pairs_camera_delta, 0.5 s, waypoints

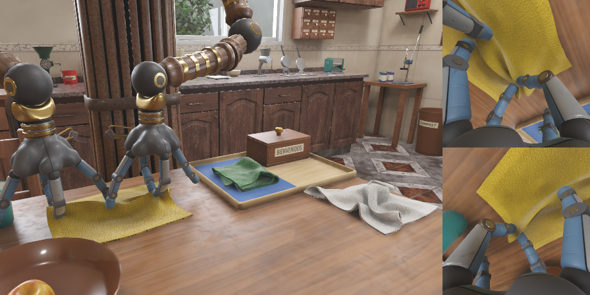R -368 145 686, 2 95 32, 63 23 -74, 4, tips 0 -13 175, 116 0 177, 0 10 173, -126 0 173. L -171 112 791, -2 96 28, -62 -23 75, 5, tips 0 15 174, 116 0 177, 1 -10 172, -125 0 174. Base. Camera 389, 0 -95 -30

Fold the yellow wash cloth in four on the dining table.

R: position x=+2 y=-36 z=-15 rotation rx=-0.2 ry=-0.5 rz=-0.2 grip=-4 thumb thumb_x=+0 thumb_y=+4 thumb_z=-2 index index_x=+0 index_y=+0 index_z=+0 middle middle_x=+0 middle_y=-6 middle_z=-3 ring ring_x=-4 ring_y=+0 ring_z=-3 | L: position x=+2 y=-37 z=-15 rotation rx=+0.2 ry=-0.1 rz=+0.1 grip=-5 thumb thumb_x=+0 thumb_y=-5 thumb_z=-2 index index_x=+0 index_y=+0 index_z=+0 middle middle_x=-1 middle_y=+6 middle_z=-2 ring ring_x=-5 ring_y=+0 ring_z=-4 | base forward=+0 left=+0 turn_left=+0.0
